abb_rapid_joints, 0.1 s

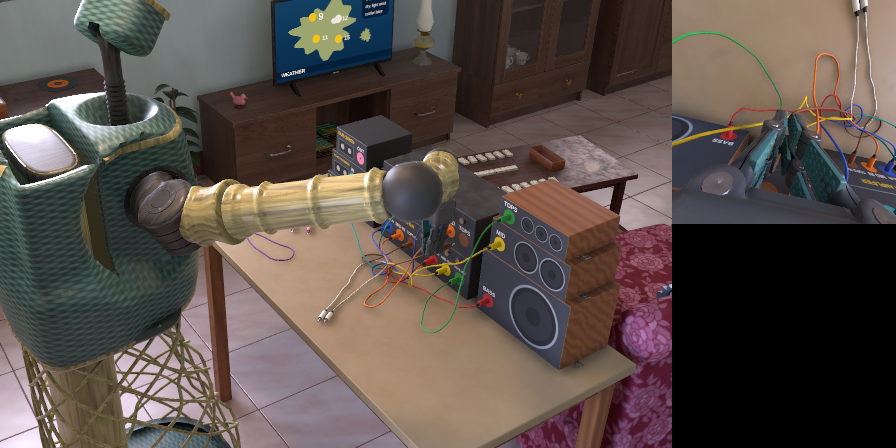R joints 121 52 47 107 104 69 -131, 712 -320 187, -2 0 -100, 6 100 0, 6. Torso joints 649. Base. Camera -527 -1670 1350, 49 70 -52, 83 -56 1
MoveAbsJ [120.6,52.1,47.2,107.3,104.0,68.9,-131.0], vmax, fine, tool0;
g_MoveTo 5.6;
Set_torso [648.9];
Set_base [0.0,0.0,0.0];

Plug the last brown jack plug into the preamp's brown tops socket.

MoveAbsJ [119.5,50.9,47.7,104.5,104.3,68.7,-134.9], vmax, fine, tool0;
g_MoveTo 0.1;
Set_base [0.1,0.0,0.0];
